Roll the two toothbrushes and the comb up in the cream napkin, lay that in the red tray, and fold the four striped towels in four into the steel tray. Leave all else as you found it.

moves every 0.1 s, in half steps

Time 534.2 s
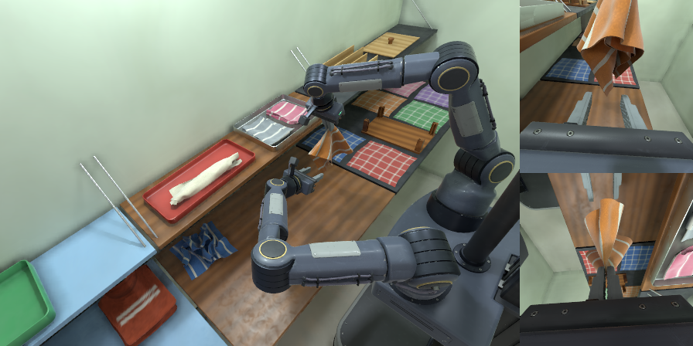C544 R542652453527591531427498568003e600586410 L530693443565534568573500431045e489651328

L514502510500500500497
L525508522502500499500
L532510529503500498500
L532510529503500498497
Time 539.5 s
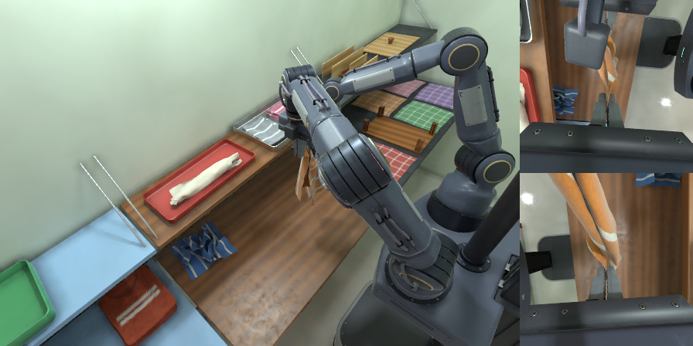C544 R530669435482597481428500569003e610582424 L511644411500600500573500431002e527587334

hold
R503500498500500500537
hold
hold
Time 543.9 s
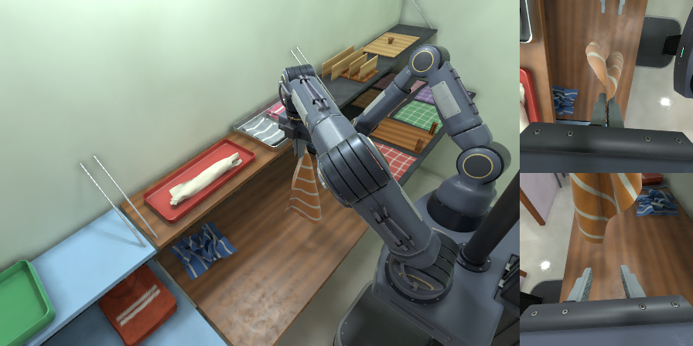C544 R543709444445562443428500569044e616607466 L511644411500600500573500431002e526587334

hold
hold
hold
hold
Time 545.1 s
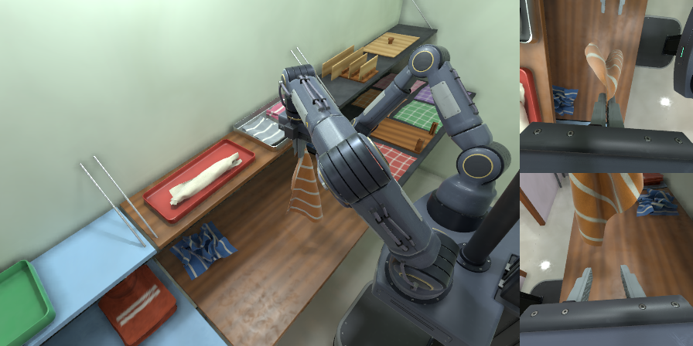C544 R543709444445562443428500569044e616607466 L511644411500600500573500431002e526587334

hold
hold
hold
hold
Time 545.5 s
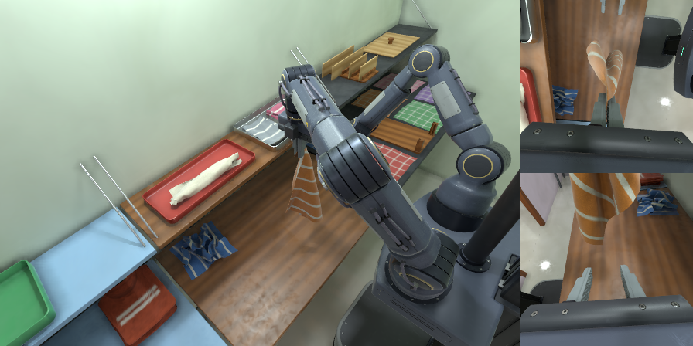C544 R543709444445562443428500569044e616607466 L511644411500600500573500431002e526587334

hold
hold
R499500498 L502500499500502500500
R499500498499498503500 L502498499500514500500
R496502498 L502498499500528500500
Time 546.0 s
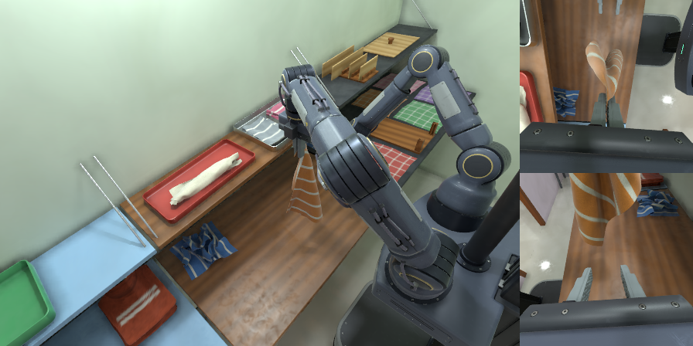C544 R543709444445561443428500569044e616607466 L511644411500600500568500427002e526588334

R496502498498500501500 L502498499500536500500
R496502498498500501500 L502498499500538500500
R498502497 L502498499501538502500
R498504497499500503500 L503498498501536502500
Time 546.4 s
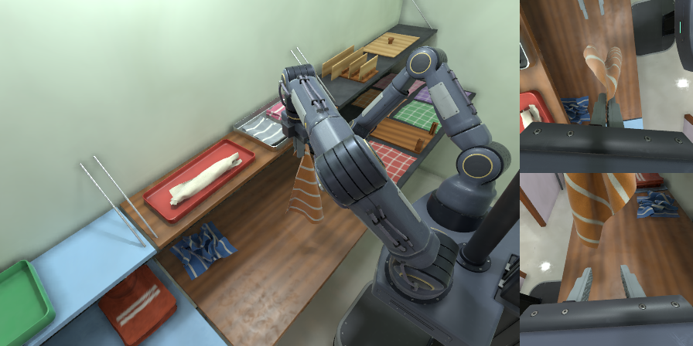C544 R542710444445560442427500569044e615608467 L511644411500600500546500411002e525588334

R496504498498502504500 L502498496500536500500
L501496497500536500500
R497502499498500501500 L500498500500536500500
R496502498498500501500 L502498499500538500500
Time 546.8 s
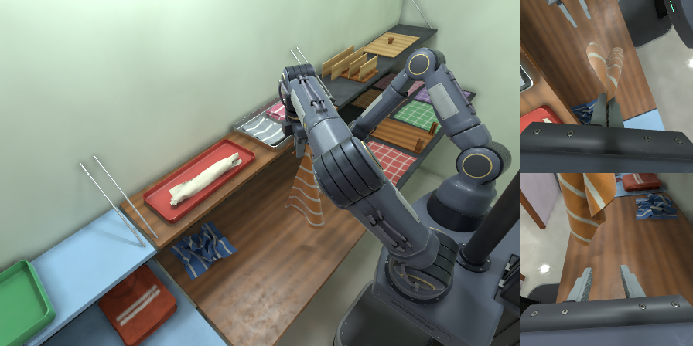C544 R541711444444558441428500569044e615610468 L511644411500600500522500402002e524589334

R495504496498500501500 L503498498500538500500
R498502497498500501500 L503496498500536500500
R498502497498500501500 L502498499500536500500e487512501
R496502498498500504500 L502498499500536500500
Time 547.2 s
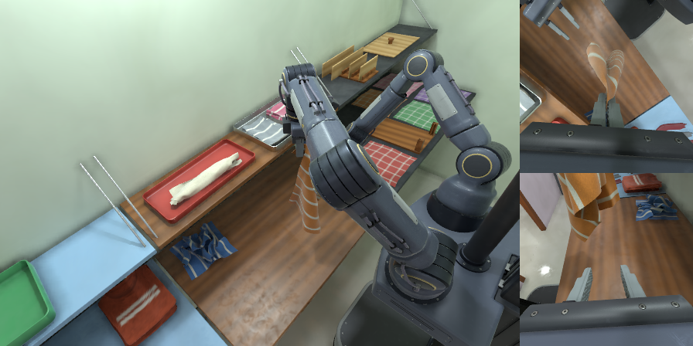C544 R540712444443557441428500569044e614612469 L511643411500600500496500400002e523590333

R496504498 L501498497500536500500
R496502498 L502498499500536500500
R498502497498500501500 L502498499500536500500
R496502498 L502498499500538500500
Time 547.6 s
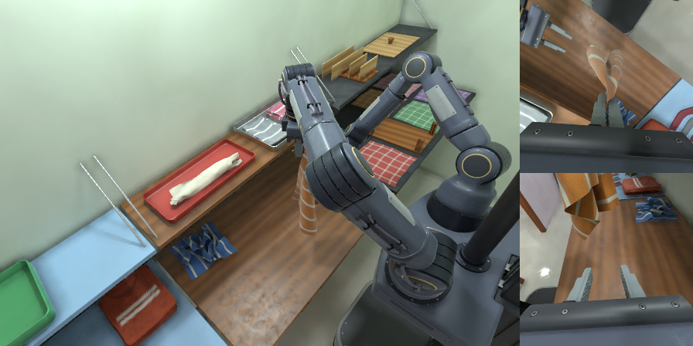C544 R539712443442555440428500569044e614613470 L511643411500600500471500404002e521592334

R497504499498500501500 L501498497500536500500
R496502498499500503500 L503498498500538500500
R498502497498500504500 L503496498500536500500
R498502497 L503496498500536500500
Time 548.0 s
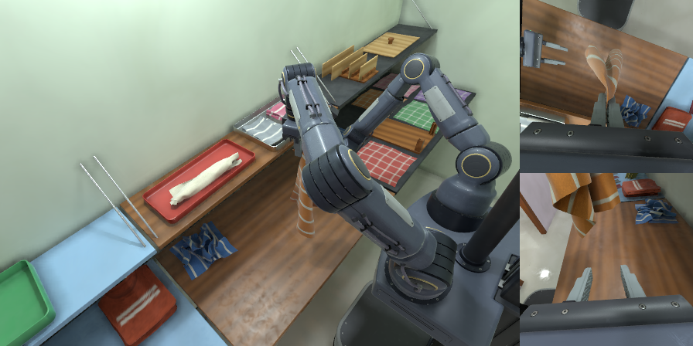C544 R538713443442554439428500569044e614615471 L511643411500600500446500416002e520593334

R496504498498500501500 L502498499500536500500
R496504498498500501500 L501500497500534500500
L501498497500522500500
hold
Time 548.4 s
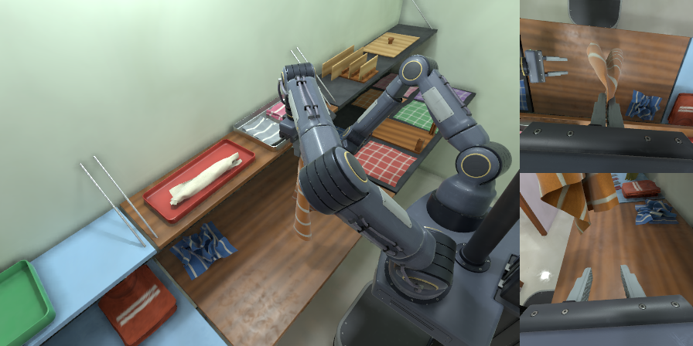C544 R537714443441553439428500569044e613617471 L511643411500600500431500427002e519593333

hold
hold
hold
hold
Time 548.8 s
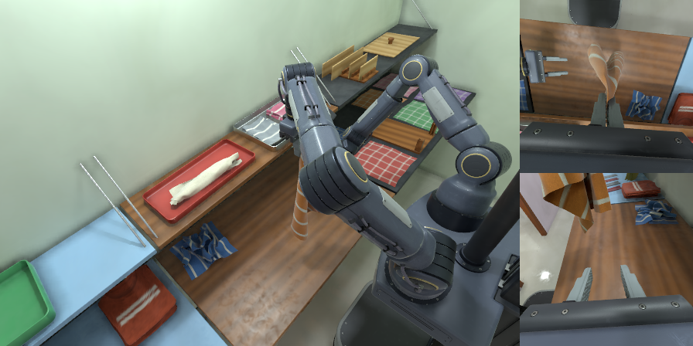C544 R537714443441553439428500569044e613617471 L511643411500600500431500427002e519593333

hold
hold
hold
hold
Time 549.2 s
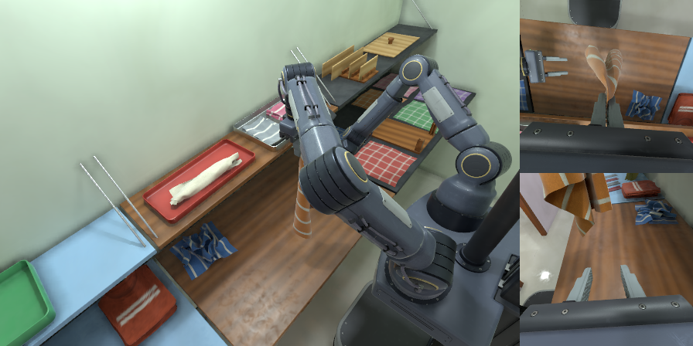C544 R537714443441553439428500569044e613617471 L511643411500600500431500427002e519593333

hold
hold
hold
hold
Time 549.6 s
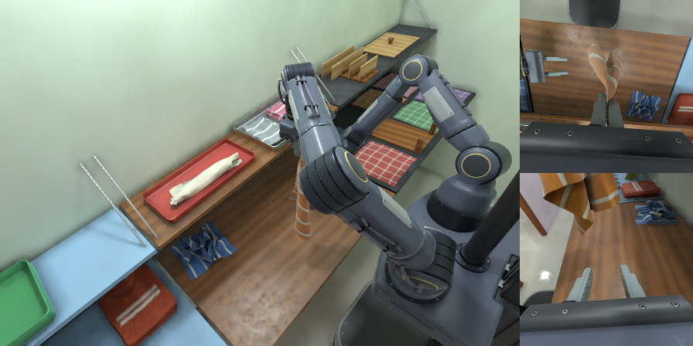C544 R537714443441553439428500569044e613617471 L511643411500600500431500427002e519593333

hold
hold
hold
hold
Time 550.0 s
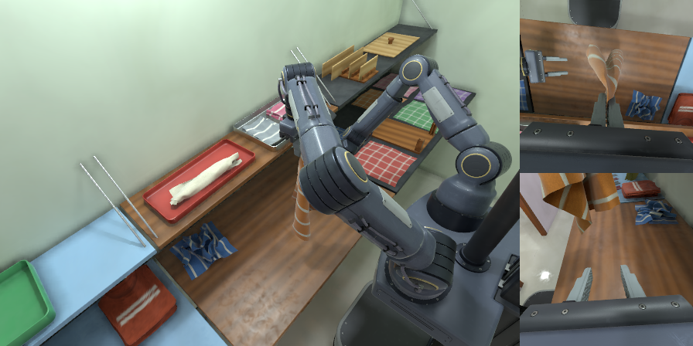C544 R537714443441553439428500569044e613617471 L511643411500600500431500427002e519593333

hold
hold
hold
hold
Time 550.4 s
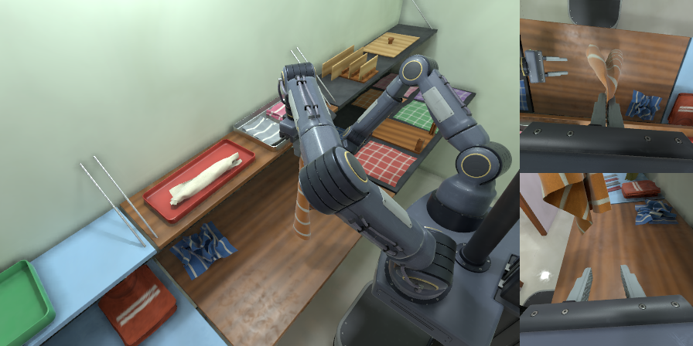C544 R537714443441553439428500569044e613617471 L511643411500600500431500427002e519593333

hold
hold
hold
hold
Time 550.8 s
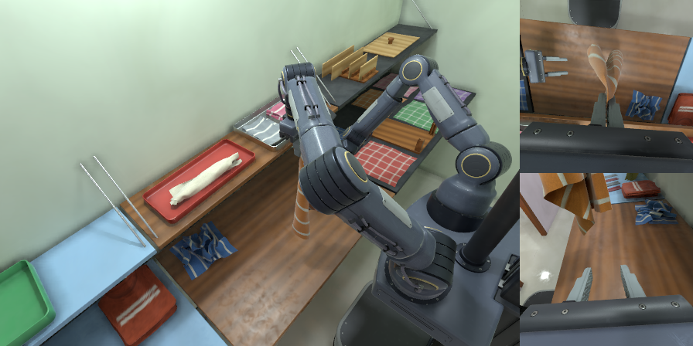C544 R537714443441553439428500569044e613617471 L511643411500600500431500427002e519593333

hold
hold
hold
hold
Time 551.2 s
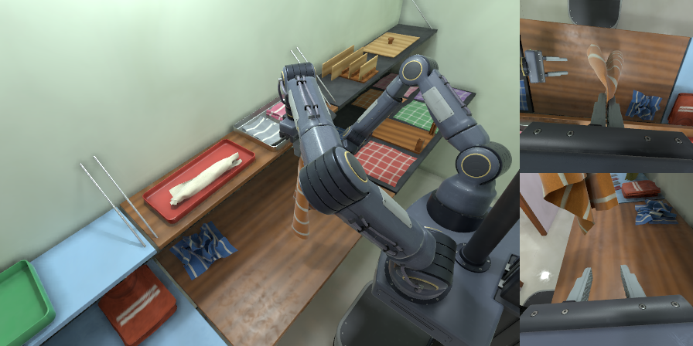C544 R537714443441553439428500569044e613617471 L511643411500600500431500427002e519593333

hold
hold
hold
hold
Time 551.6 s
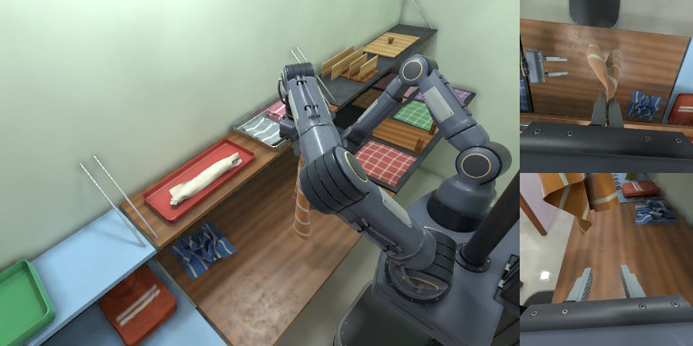C544 R537714443441553439428500569044e613617471 L511643411500600500431500427002e519593333

hold
hold
hold
hold
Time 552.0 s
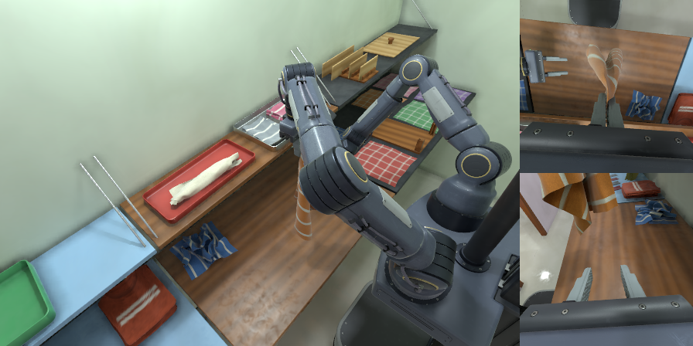C544 R537714443441553439428500569044e613617471 L511643411500600500431500427002e519593333

hold
hold
hold
hold
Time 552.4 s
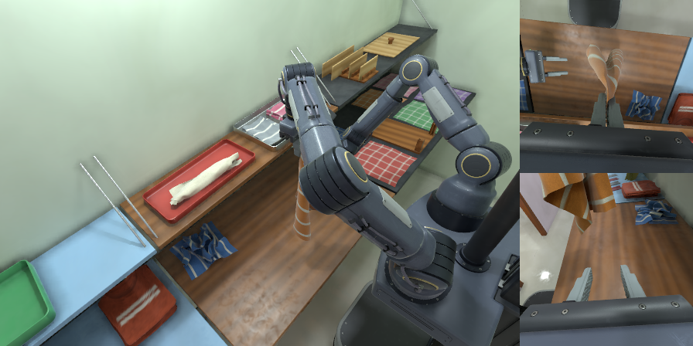C544 R537714443441553439428500569044e613617471 L511643411500600500431500427002e519593333

hold
hold
hold
hold
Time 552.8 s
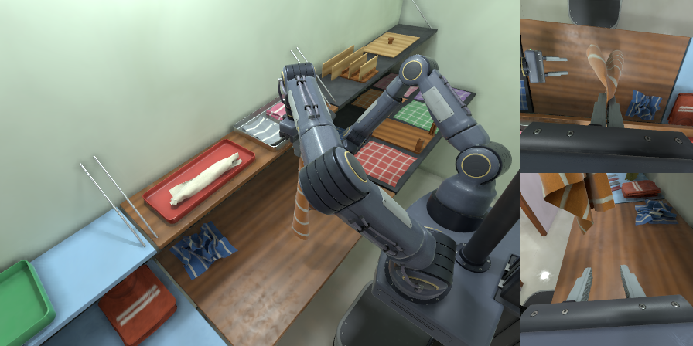C544 R537714443441553439428500569044e613617471 L511643411500600500431500427002e519593333

hold
hold
hold
hold
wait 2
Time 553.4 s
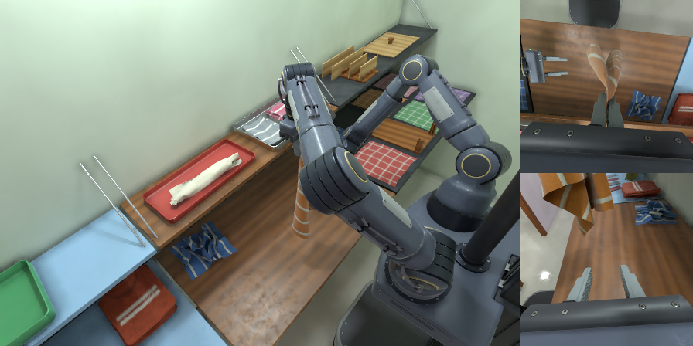C544 R537714443441553439428500569044e613617471 L511643411500600500431500427002e519593333

hold
hold
hold
hold
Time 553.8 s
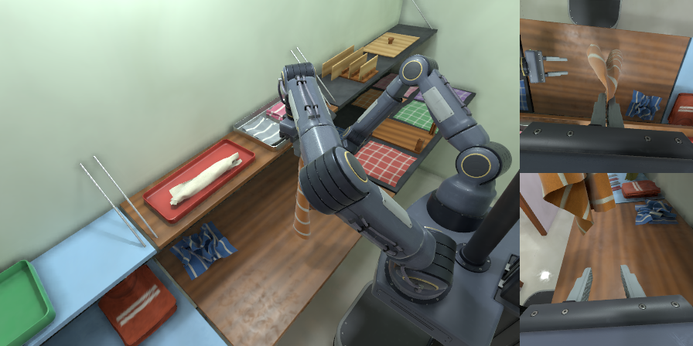C544 R537714443441553439428500569044e613617471 L511643411500600500431500427002e519593333

hold
hold
hold
hold
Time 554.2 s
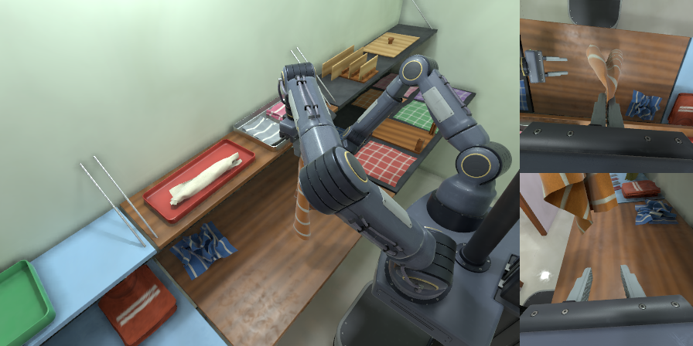C544 R537714443441553439428500569044e613617471 L511643411500600500431500427002e519593333

hold
R497496492497496502500 L505506497500514500500
R492494486495492503500 L507514496500526500500
R488494481493490504500 L507516493500532500500
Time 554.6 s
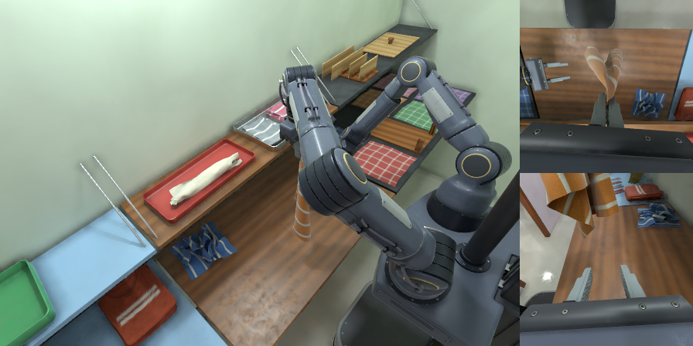C544 R536713442443551435425501567044e612618472 L512645411500600500424500436002e518594333

R487494480494490506500 L507516493502532499500e486510492
R490492480494490506500 L507516493503532501500e486512492
R489492483493490504500 L507516493500532500500
R488494481492488505500 L507516493500532500500
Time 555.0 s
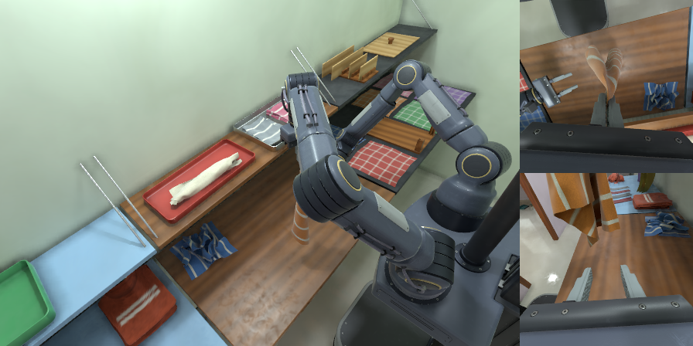C544 R533712438446545429421501561044e609621472 L513648409500600500411500455002e516596331

R488494481492488505500e477516498 L507516493500530500500
R489494483494490506500 L507516493500530500500
R489494483494490506500 L507514493500530500500
R491494482493490504500 L507516493500532500500
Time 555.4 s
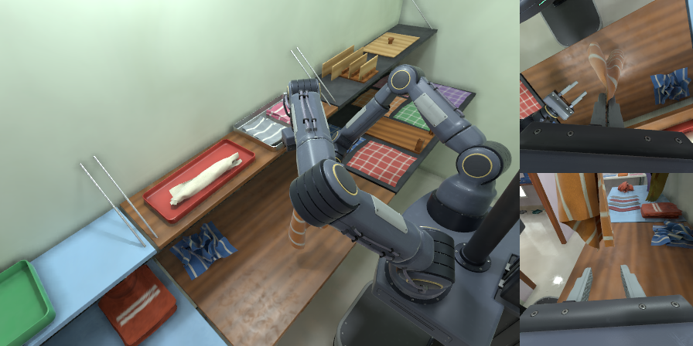C544 R531711434450540423416500554044e606624472 L514652408500600500403500475002e514597330

R491494482493490504500 L507516493500532500500
R488492481494490506500 L507516493500532500500e476528499
R489494483494490506500 L508514495500530500500e454552503
R493496488495494503500 L504510495500518500500e458548505
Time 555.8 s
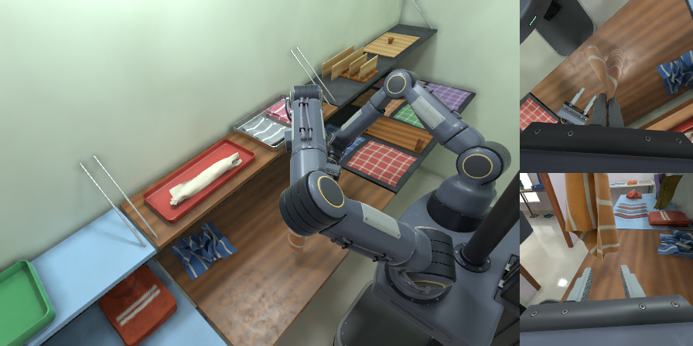C544 R528710431455535418412500548044e603627472 L515655407501600500400501497002e509603329

hold
hold
R504498500
hold
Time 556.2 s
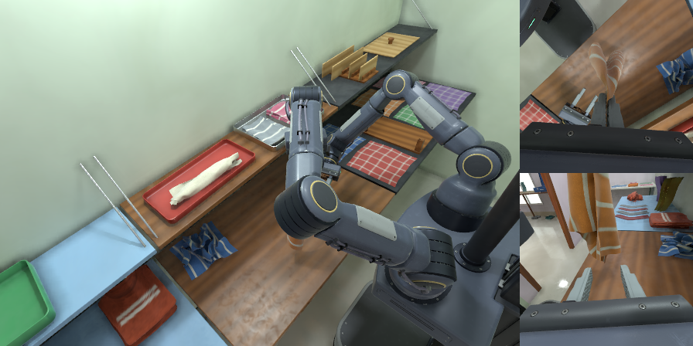C544 R528710431455534418412500548044e602628472 L515655407500600500400500497002e507605330

hold
hold
hold
hold
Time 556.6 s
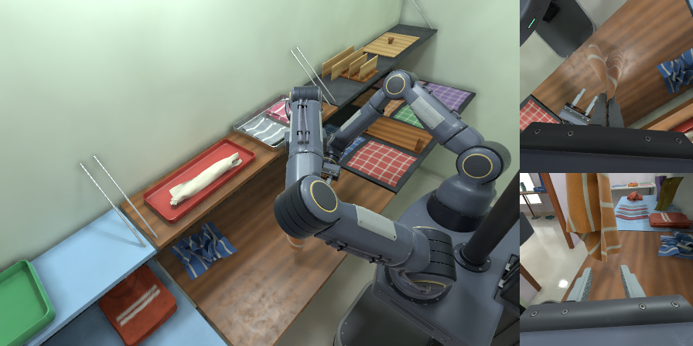C544 R528710431455534418412500548044e602628472 L515655407500600500400500497002e507605330

hold
hold
hold
hold
